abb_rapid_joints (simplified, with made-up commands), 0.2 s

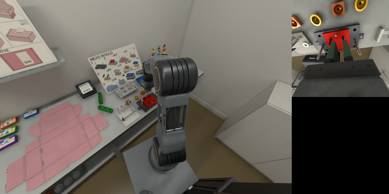R joints 16 14 109 1 56 -29, 459 -112 100, 1 1 -100, 22 -97 -1, 17. Torso joints 367. Base. Head -27 49. Camera 9 131 612, 58 -29 -76, -45 -89 0
MoveAbsJ [16.0,14.4,109.4,0.8,55.8,-29.4], v10, fine, tool0;
g_MoveTo 17.4;
Set_torso [366.9];
Set_base [0.0,0.0,0.0];
Set_head [-26.8,49.2];

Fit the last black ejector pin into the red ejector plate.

MoveAbsJ [11.6,9.5,111.6,0.6,58.9,-25.1], v300, fine, tool0;
